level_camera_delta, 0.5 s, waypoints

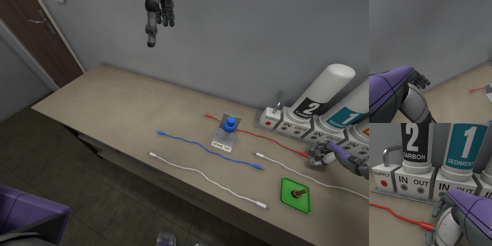R 537 561 261, -40 89 22, 49 0 87, 20, tips 17 23 106, 17 71 108, 6 44 74, -10 40 66. L -51 117 352, 0 100 0, -24 0 -97, 96, tips 15 12 123, 21 -106 124, 4 -106 125, -13 -107 122. Base. Head 14 52. Camera 589, 0 79 61, 100 0 0

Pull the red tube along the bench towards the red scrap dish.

R496530508500500500501t500500500i500500500m500500500r500500500 L500500500 B500500500 E500499
